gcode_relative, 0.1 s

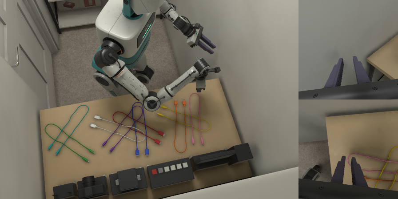R 514 -41 894, 16 7 -98, 41 -91 0, 18. L 489 201 948, 86 8 -50, 9 -100 -1, 30. Base. Camera 461 -759 2255, -12 36 -93, 90 43 5

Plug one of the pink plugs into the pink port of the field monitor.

T1 G91 G1 X0.3 Y-0.3 Z-14.1 A-0.1 B0.0 C-0.3 S18.0
